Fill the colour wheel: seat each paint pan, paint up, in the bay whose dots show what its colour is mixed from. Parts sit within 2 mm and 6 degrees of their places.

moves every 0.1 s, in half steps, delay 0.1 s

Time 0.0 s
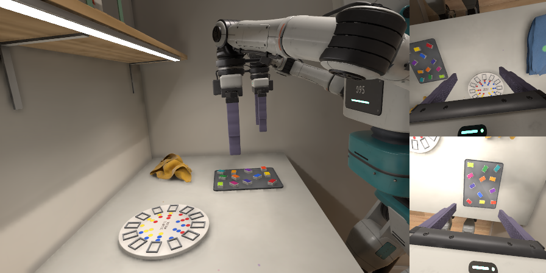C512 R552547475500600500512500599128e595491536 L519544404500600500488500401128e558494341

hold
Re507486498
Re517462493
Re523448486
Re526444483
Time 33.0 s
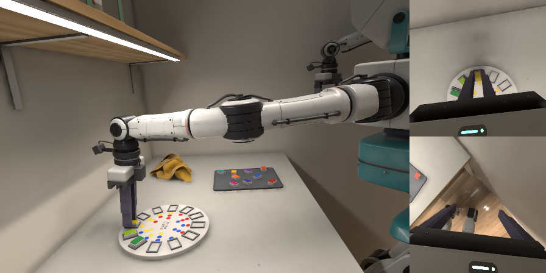C512 R638547526500600500586500552128e707459507 L444594406489599501512500599019e521523378

L500500500
L500496500
L500490500
L500480500
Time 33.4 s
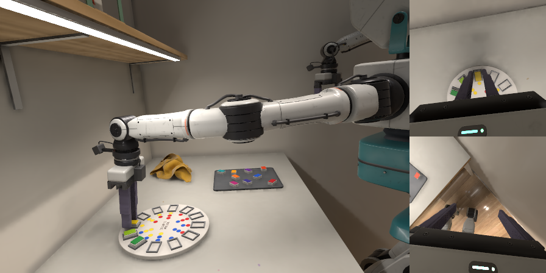C512 R638547526500600500586500552128e707459507 L444594406490599501512500599028e521523378

L501470501500502500500
L509472508500510500500
L518480522500520500500
L536490538500528500500
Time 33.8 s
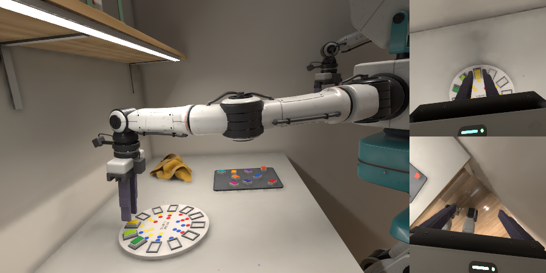C512 R638547526500600500586500552128e707459506 L445588407489599502516500599028e521522377

L553498555501534499500
L563500564500536497500
L566500570499536499500
L568500574500536500500
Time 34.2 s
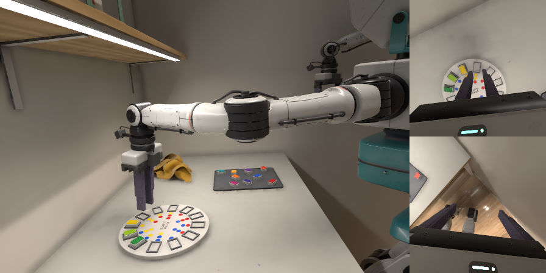C512 R638547526500600500586500552128e707459507 L455587418490599504539500592028e522521372

L569500573501536499500
L569500573501536499500
L569502573501536499500
L569502573501536499500
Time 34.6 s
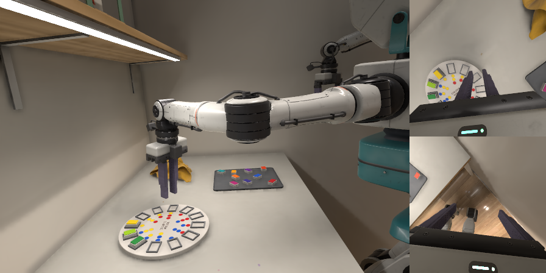C512 R638547526500600500586500552128e707459507 L470587434491599506563501578028e522522371

L566500573500536497500e490498526
L566500573500536497500e490496532
L569500573501536499500
L569500573500536500500
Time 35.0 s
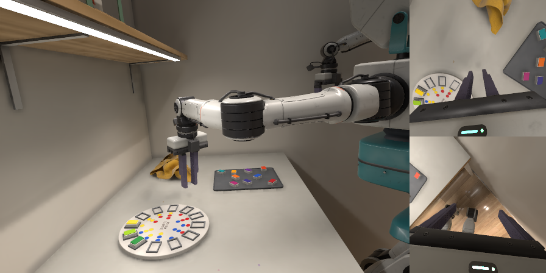C512 R638547526500600500586500552128e707459507 L485587451494599508582500557028e521521377

L568500571500536500500
L568500571501536499500
L568500571501536499500
L569500573500536500500
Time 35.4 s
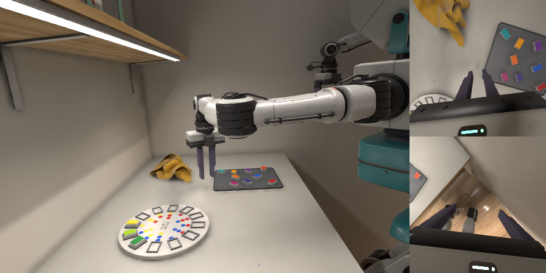C512 R638547526500600500586500552128e707460506 L501587467497599510595500532028e519522387

L569500573500536500500e498496562
L566502573501536499500
L563504570501536499500
L557514559500534500500
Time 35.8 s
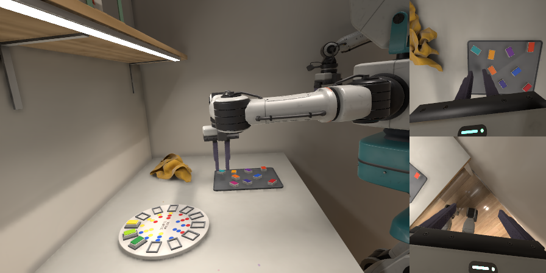C512 R638547526500600500586500552128e707460506 L516587483499599510600500504028e519522401

L545518546500532500500
L527516530501524499500
L514512515501514499500
L505508507
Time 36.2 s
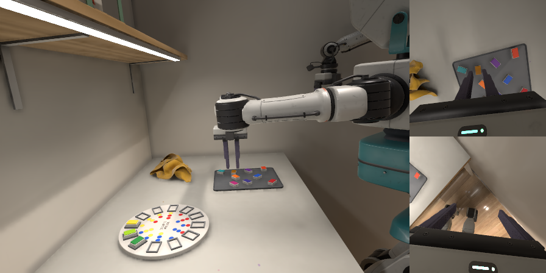C512 R638547526500600500586500552128e707460506 L526590493502600510598500481028e520524412

L501508501
hold
hold
hold
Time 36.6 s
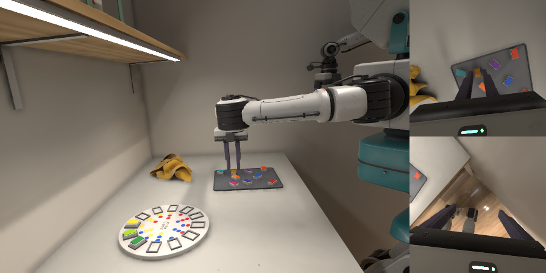C512 R638547526500600500586500552128e707460506 L526592494503599510598499479028e520525413

L500508500
L499516499
L499518499
L500514500501500501486
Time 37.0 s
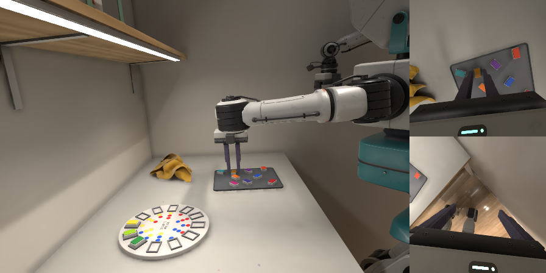C512 R638547526500600500586500552128e707460506 L526594494503599510598499479028e520525412

L500510500
hold
hold
hold
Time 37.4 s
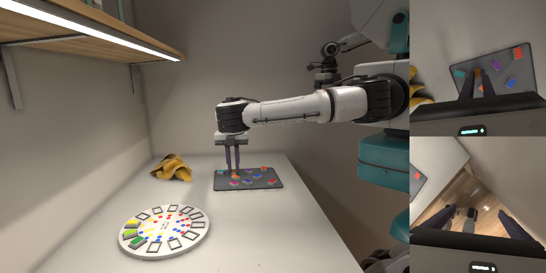C512 R638547526500600500586500552128e707460506 L526596494502599510598500479019e520526412

hold
L500500500500500500494
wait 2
L500482500
L499464499
L491458489500492500500
L479464479499484499500
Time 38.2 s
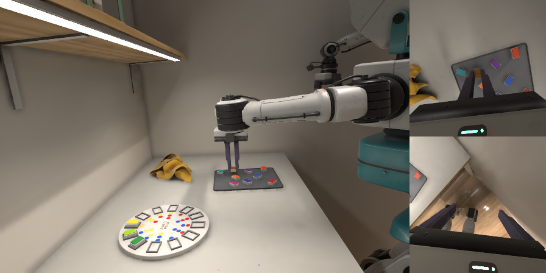C512 R638547526500600500586500552128e707460506 L526591494502599511598500479019e520525412

L458478460499476499500
L442492442500472500500
L429498429500470500500
L423500424500470500500
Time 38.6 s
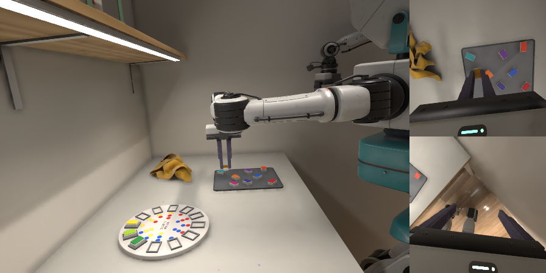C512 R638547526500600500586500552128e707460506 L516587483500599511600500498019e519523403

L423500424499470501500
L423502424499470501500
L422502422497470500500
L423500421500470500500
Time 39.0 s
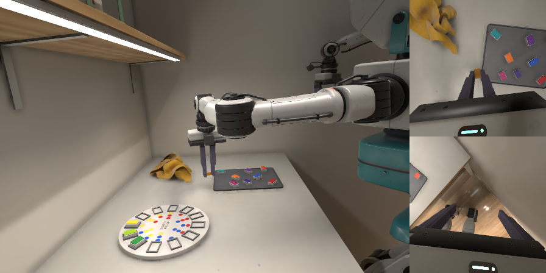C512 R638547526500600500586500552128e707460507 L498587466498599510598500522019e519523388

L423500421500470500500
L422500422499472501500
L423500424499472501500
L423500424499470501500
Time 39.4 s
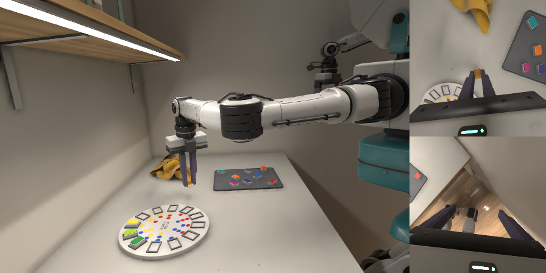C512 R638547526500600500586500552128e707460506 L481587449496599509590500543019e521522378

L422500422500470500500
L423500424500470500500
L423500424499470501500e500492494
L426502426499470501500
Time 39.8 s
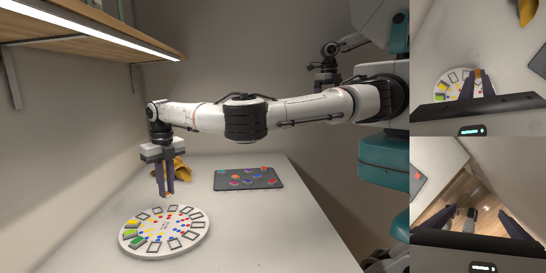C512 R638547526500600500586500552128e707460506 L464587431495600508578499563019e522522373

L436506437500470503500
L448510451499474504500
L466508469499482501500
L484506485499488501500
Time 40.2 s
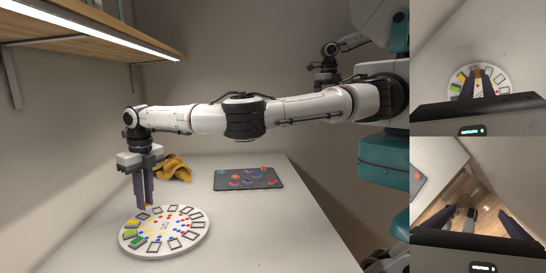C512 R638547526500600500586500552128e707459507 L451588418492599507563500578019e521522375

L494506495499494501500
L499506499
L501504501
L501502501
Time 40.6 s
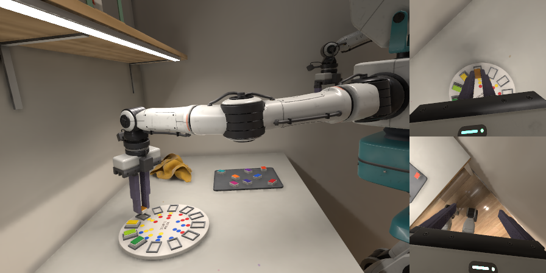C512 R638547526500600500586500552128e707459507 L450590417492599506560500580019e521522376

hold
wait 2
L500508500
L500516500
L500516500
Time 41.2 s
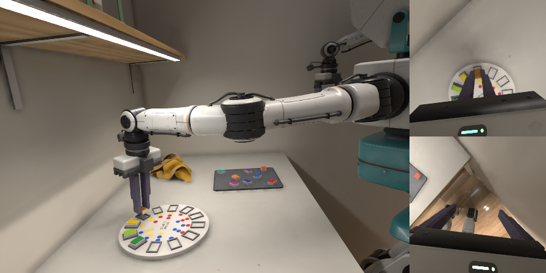C512 R638547526500600500586500552128e707459507 L450590417492599506560500580019e521522376

L501514499
L501512499
L500512500
hold
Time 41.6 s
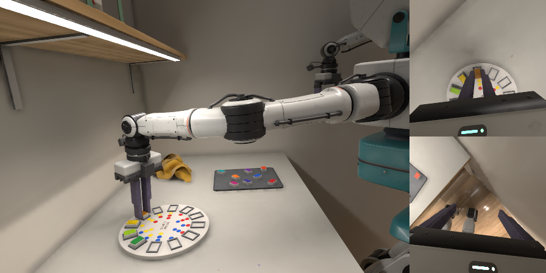C512 R638547526500600500586500552128e707459507 L450594417491599506560500580019e521523376

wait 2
L500504500500500500510
L500504500500500500509
L500502500
L500500500
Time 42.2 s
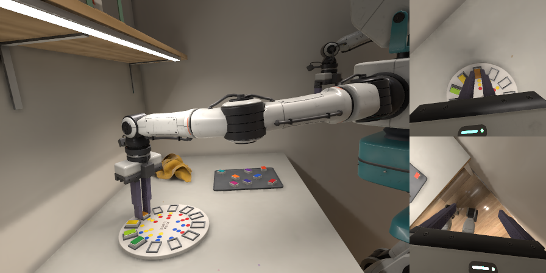C512 R638547526500600500586500552128e707459507 L450594417491599506560500580019e521523376

L500498500
L500492500
L500478500
L501468501
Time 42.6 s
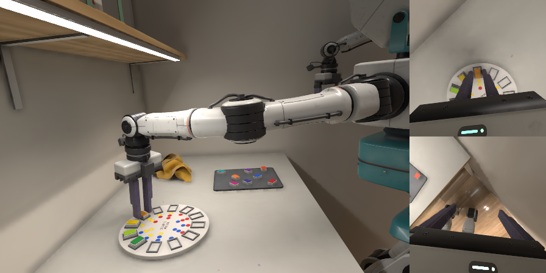C512 R638547526500600500586500552128e707459507 L450593417492599506560500580028e521523376

L509470508500502500500
L521480519500506497500
L542490534498508496500
L558498549497510497500
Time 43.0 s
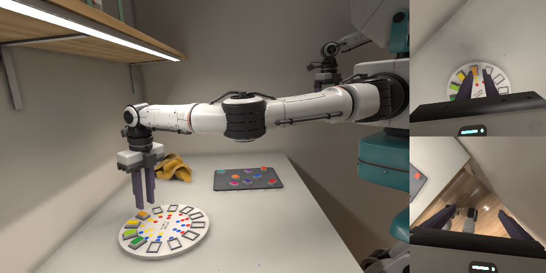C512 R638547526500600500586500552128e707459507 L454587420493600506562500578028e521522375

L570500557499510499500
L576500562500510497500
L577500564498510496500
L579500565498510496500
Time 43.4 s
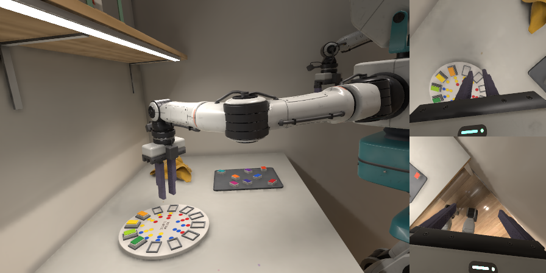C512 R638547526500600500586500552128e707459507 L469587433494600505568500573028e522521372

L579500565498510496500
Re500502500 L579500565497512497500e493496523
L577500564499512499500e490494529
L576500565500510497500
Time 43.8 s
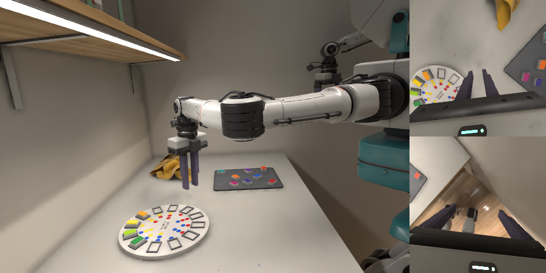C512 R638547526500600500586500552128e707459507 L487587447496600503574501567028e521522376

L577500564498510496500
L579500565498510496500
L577500564497510497500
L577502564499510499500
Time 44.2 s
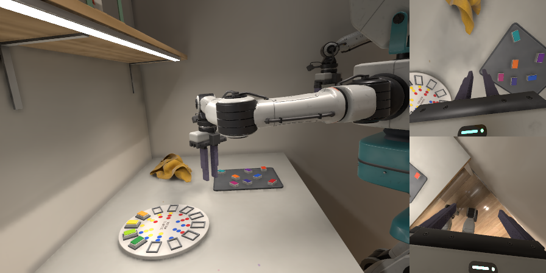C512 R638547526500600500586500552128e707460506 L504587462498600502579500561028e519522385

L576504565500510497500
L573506562498512496500
L564512554497512497500e502502558
L551518542499510499500e503498548
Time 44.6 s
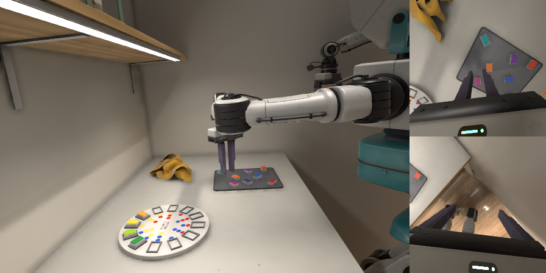C512 R638547526500600500586500552128e707460506 L520588476500600501584500554028e518523399

L531516525e503500530
L516512512501504499500e502506515
L506508505
L500510500500500500500
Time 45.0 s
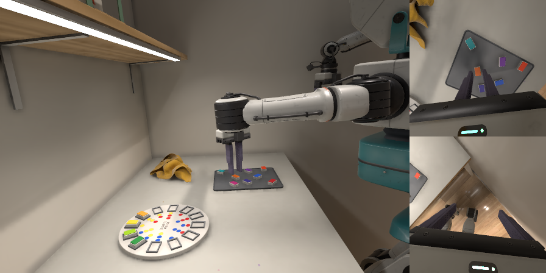C512 R638547526500600500586500552128e707459507 L527591481500600500587500550028e519523406

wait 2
L500500500
hold
L500502500
L500508500
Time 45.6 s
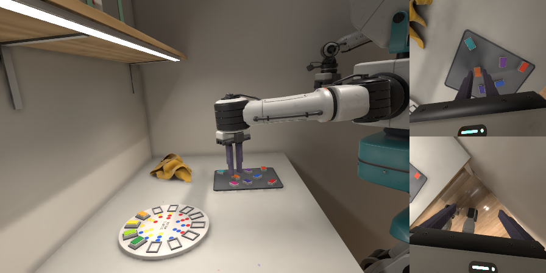C512 R638547526500600500586500552128e707459507 L527592481500600500586500551028e519524406

L500516500
L500518500
L499514501500500500486
L500508500
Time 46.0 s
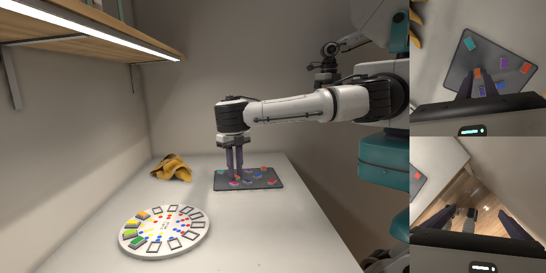C512 R638547526500600500586500552128e707459507 L527595481500600500586500551028e519525406

L500504500
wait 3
L500500500500500500494
hold
hold
L500482500
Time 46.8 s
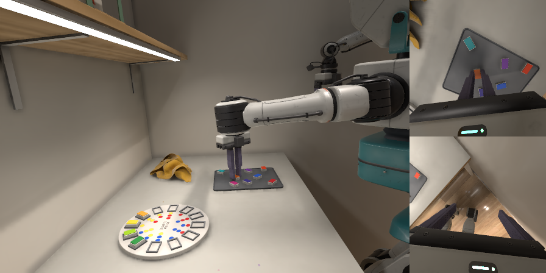C512 R638547526500600500586500552128e707459507 L526596481500600500586500551019e519525406

L499464499
L491458492
L479462481500502500500
L458476466500504500500
